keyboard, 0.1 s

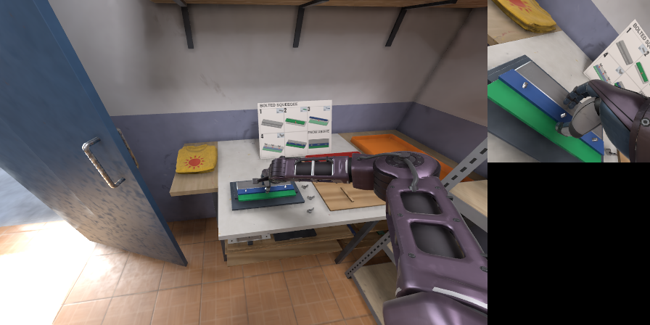R 92 499 468, 0 100 1, -10 -1 99, 33, tips 13 16 104, 20 62 105, 6 62 105, -8 34 53, -18 33 47. Base. Camera 553, 0 62 78, 100 0 0

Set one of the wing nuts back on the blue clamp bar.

> r7 s1 ring 0 0 1
